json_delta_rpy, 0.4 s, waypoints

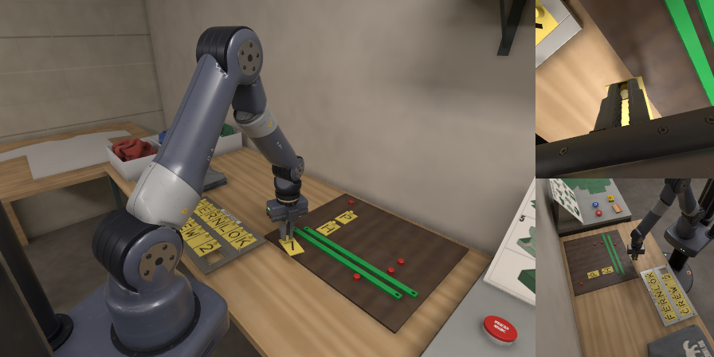R 469 -100 78, 0 0 -100, 74 -67 0, 11. Base. Camera -200 -370 625, 80 40 -45, 44 -90 -1

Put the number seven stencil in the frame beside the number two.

{"arm": {"position": {"x": -28.0, "y": 62.1, "z": 2.7}, "rotation": {"roll": -0.3, "pitch": 0.0, "yaw": -25.0}, "grip": 0.06}, "base": {"forward": 0.1, "left": 0.0, "turn_left": 0.0}}
